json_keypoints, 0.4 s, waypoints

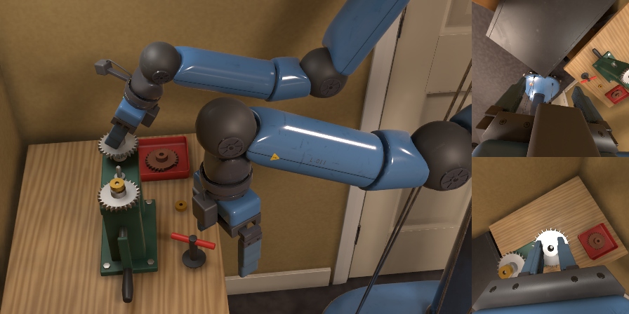R 596 -492 257, 32 -36 -88, -75 -66 0, 29. L 637 -46 390, 0 0 -100, 0 -100 0, 94. Base. Camera 987 454 1142, -43 -59 -69, -81 58 1
{"right": {"points": [557.6, -448.8, 362.0, 613.9, -475.5, 256.6, 577.1, -508.2, 256.7]}, "left": {"points": [636.9, -46.3, 509.8, 636.8, -103.3, 389.8, 636.8, 10.7, 389.8]}, "base": [0.0, 0.0, 0.000]}

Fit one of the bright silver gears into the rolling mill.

{"right": {"points": [557.1, -448.7, 343.5, 602.6, -485.0, 238.1, 587.4, -498.6, 238.1]}, "left": {"points": [636.4, -46.2, 510.1, 636.4, -103.2, 390.1, 636.4, 10.8, 390.1]}, "base": [0.0, 0.1, 0.000]}
